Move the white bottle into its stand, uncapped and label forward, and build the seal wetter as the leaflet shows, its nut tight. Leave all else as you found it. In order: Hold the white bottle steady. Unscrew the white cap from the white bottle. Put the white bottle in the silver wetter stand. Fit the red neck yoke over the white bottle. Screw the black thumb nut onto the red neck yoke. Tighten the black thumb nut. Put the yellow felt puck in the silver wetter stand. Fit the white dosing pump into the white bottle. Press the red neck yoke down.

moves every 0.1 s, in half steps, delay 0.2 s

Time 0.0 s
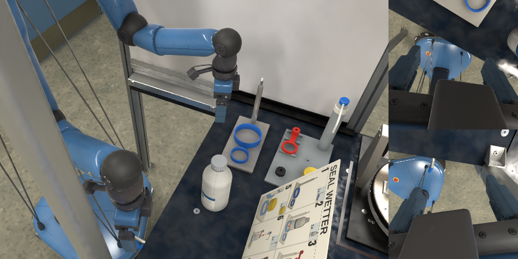C548 R471685339500600500493500400094e413651389 L525680435500600500493500400094e458637475

hold
R503502511501506498500 L498502501500500494500
R511504528501514496500 L495504503499500487500
R518504547499522496500 L490508505498500479500
R523504559497530495500 L487510509498498470500
R524506567497534495500 L484512512497498466500
R526504570499534496500 L482510512498500464500
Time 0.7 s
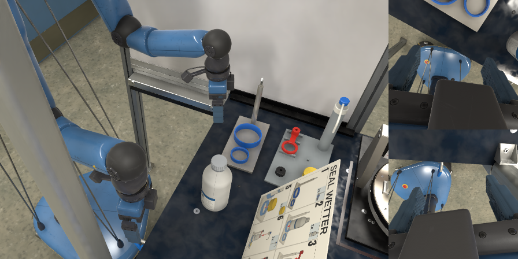C548 R475686348503600499477499403094e410651392 L523682436516599499493500400094e449643479

R525502572501534496500 L480510513498500464500
R526502570501534496500 L478510512497500466500
R526500570501534498500 L480508511498500470500
R525500572501534498500 L485504510499500475500
R523500565501532498500 L490502507499500483500
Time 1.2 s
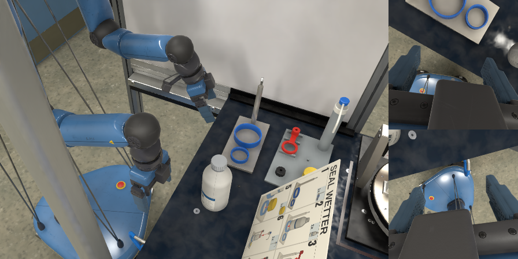C548 R482687370505600496444499417094e406651394 L517684439548588497494500400094e430650490

R518500553500526500500
R513500533500516500500
hold
hold
hold
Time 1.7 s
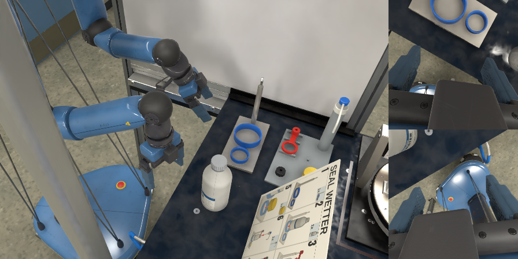C548 R486687380504600495431499428094e407651393 L516685440552585496494500400094e426651493

hold
hold
L500500500 B499500498
B496497488
B491493472
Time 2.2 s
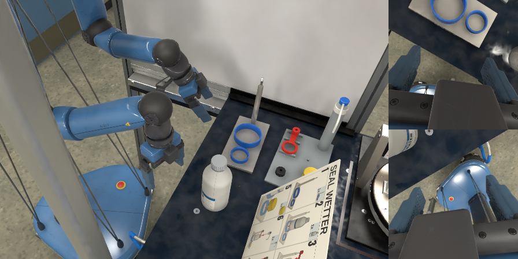C548 R485687379505600495431499428094e407651393 L516685439552585496493500400094e426651493

B486489456
B481486444
B480485440
B481486443
B484489452
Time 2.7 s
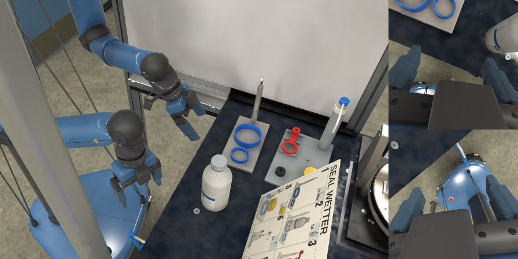C548 R464687359504600494420500441094e389651387 L504685413551585488476500403094e424651481

B489493466
B495497484
R507500506
hold
hold
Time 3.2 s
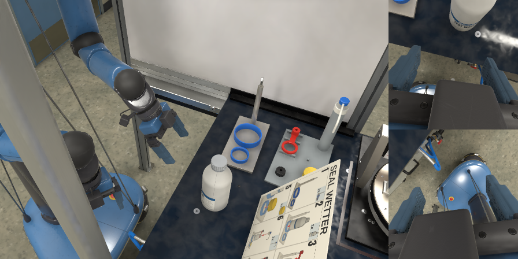C548 R448687350503600494414500449094e377651384 L494684399550585482466500406094e422651475

hold
hold
hold
hold
hold
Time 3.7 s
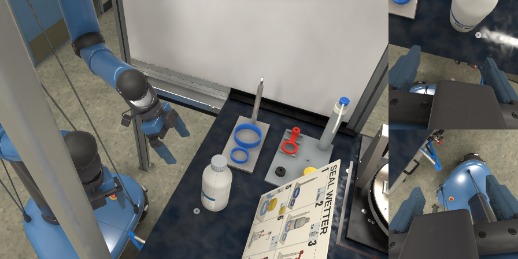C548 R448687349503600494414500449094e377651384 L494684399550585482466500406094e422651475

hold
R529502500502518501500 L502508494498500493500
R560504503504538501500 L503518488494498484500
R586502506506554502500 L504528485493496475500
R600500508508562502500 L505532483490496470500
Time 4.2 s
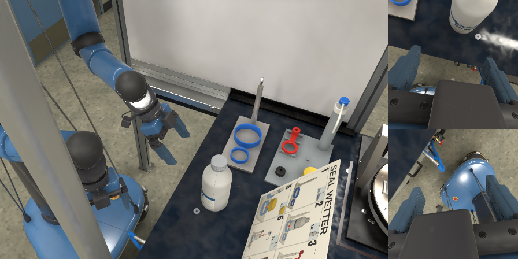C548 R457688350501600495406500467094e383651382 L495687398557580481468500405094e421651476

R604492513508564500500 L506534485488496468500
R604482522507564498500 L508532486488498468500
R600472529505564497500 L510528488488502468500
R593466537505564497500 L509526492488504468500
R589462546503562497500 L512524493490506470500
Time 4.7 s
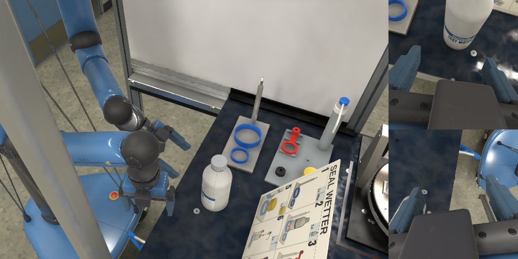C548 R483685355500600501402500522094e409646375 L497695394576560476469500405094e418651480

R585458551501562498500 L515522492490508470500
R580458556500562500500 L518520495488510469500
R576460561500560500500 L516516494489512472500
R574462567498562499500 L514512496492510479500
R572466567498562501500 L509508496492506485500
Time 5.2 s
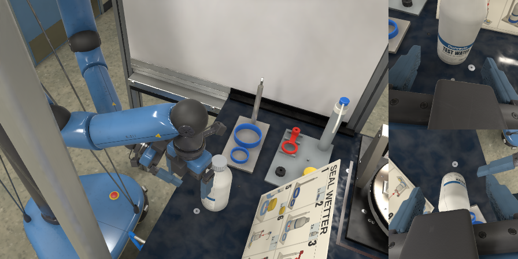C548 R508673371501600501435500576094e429636378 L502702392588532463461501408094e418651479

R562472559499554502500 L504504499496504493500
R551478548500544500500 L500500500499502498500
R528486527500526500500
hold
hold
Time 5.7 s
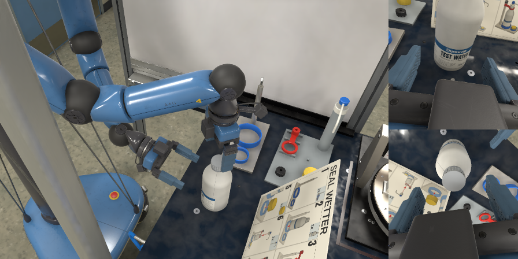C548 R521667383499600500469500595094e443624383 L503703392588526460459500409094e419651478

hold
R500500500
hold
R502508501500500500468 L512500495
R501522498 L529498485
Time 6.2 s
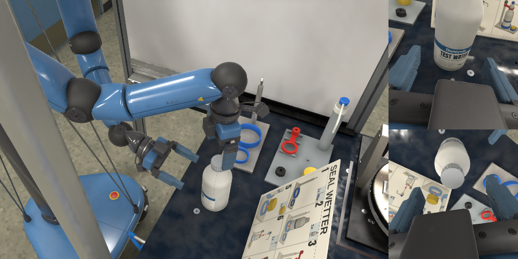C548 R521667383500600500469500595094e443624383 L503703391588526460459500409094e419651478

R499536496 L545498475
R499544496 L554500472
R499542498500500500468 L558500471
R498534499 L557500475
R500522500 L552500478500500500496
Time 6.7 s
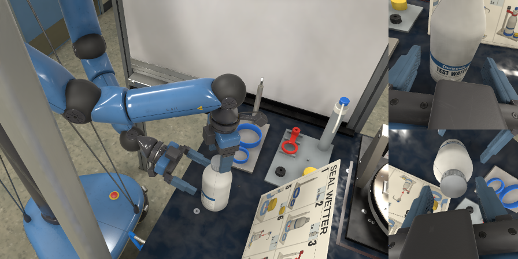C548 R521677382499600500469500595051e442625383 L515703385588526460459500409094e426649468

L547498480
R499500502 L534498485
L514500494
hold
hold
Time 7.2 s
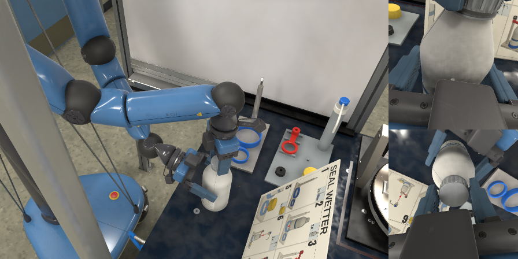C548 R521680383499600500469500595048e442626383 L526703381588526460459500409090e434646459

R500498500501500498460 L498498499500500500460
R500500500500500500460 L500500500500500500460
R498500499500500500460 L500500500500500500490
R500500500500500500460 L500500500500500500490
L500500500500500500490
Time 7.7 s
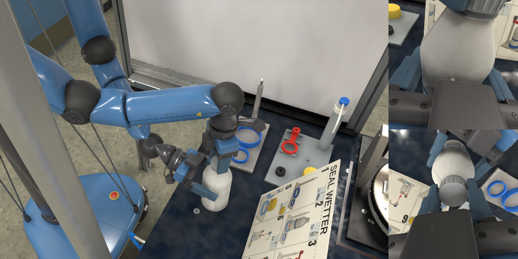C548 R521680383500600500469500595040e441626383 L526703381588526460459500409083e434646459

hold
hold
hold
hold
hold
